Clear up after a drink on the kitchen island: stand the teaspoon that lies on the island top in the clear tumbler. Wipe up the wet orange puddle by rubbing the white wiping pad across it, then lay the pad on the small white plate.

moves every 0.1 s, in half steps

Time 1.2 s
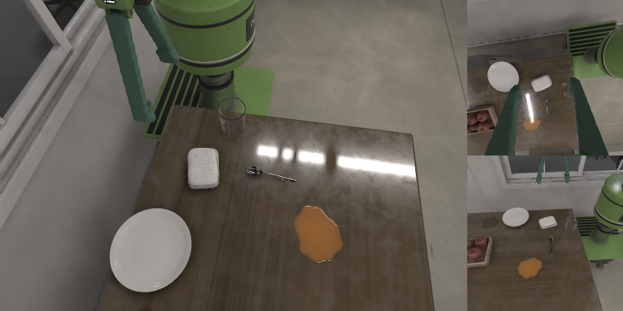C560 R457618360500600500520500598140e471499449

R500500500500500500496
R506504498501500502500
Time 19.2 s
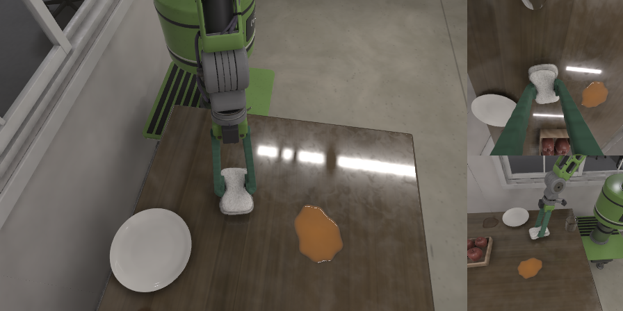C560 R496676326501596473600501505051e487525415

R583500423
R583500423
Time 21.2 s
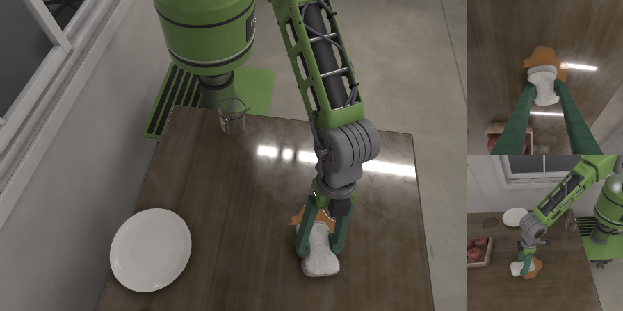C560 R544685293502596472600500506052e512566398

R577508510
R566506522
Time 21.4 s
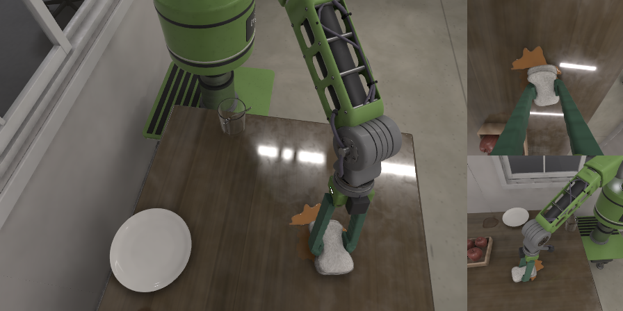C560 R552685294501596472600500506052e516569399

R551506538
R525506558
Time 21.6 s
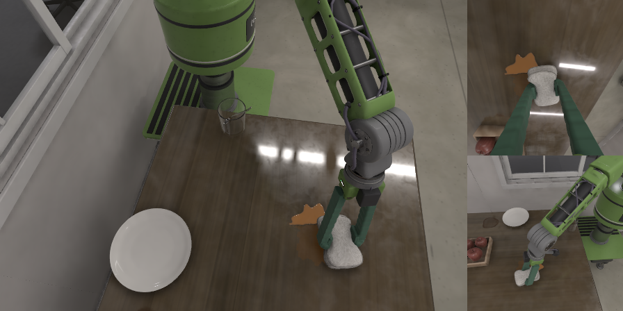C560 R556685298501596472600500506052e519567401

R502506569
R479506565
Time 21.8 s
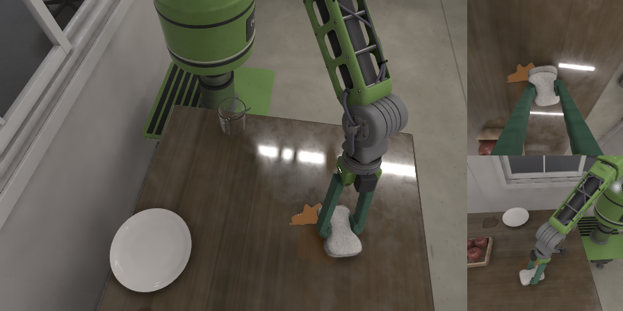C560 R556685305502596471600500506052e520559404

R461506549
R439508525
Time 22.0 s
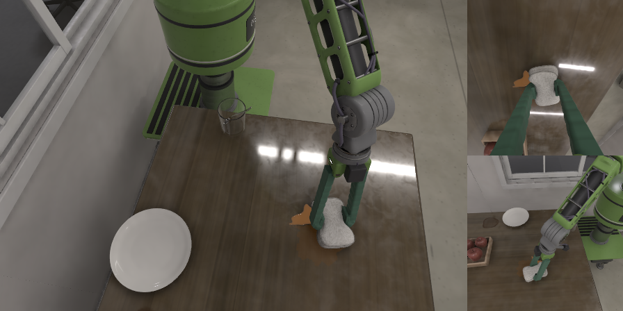C560 R551685309502596471600500506052e518553406

R424508509
R415506500
